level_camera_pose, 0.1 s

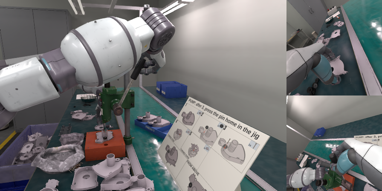R -18 57 759, -64 43 64, 77 35 53, 18, tips 23 44 151, 31 82 155, 5 83 156. L -235 440 1060, 1 100 0, 55 0 -83, 67, tips 21 -14 153, 34 -100 155, 9 -101 155. Base. Camera 1231, 0 23 97, 100 -1 0
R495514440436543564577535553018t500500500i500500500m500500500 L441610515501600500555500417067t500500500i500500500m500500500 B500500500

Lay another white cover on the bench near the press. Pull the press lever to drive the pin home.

R496514439437543564577534553003t499514496i499487496m500493497 L441610515501600501555500417052t501491500i500505500m500504500
